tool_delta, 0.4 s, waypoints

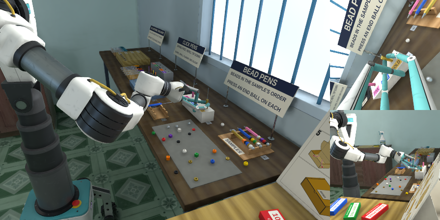R 180 430 900, 85 42 32, -39 91 -16, 37, tips 0 53 154, 9 6 199, -11 5 199. Base. Camera 506, 0 46 89, 100 0 0

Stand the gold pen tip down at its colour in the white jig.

R500506503500500500485t500500501i493499498m506499498 B500501500
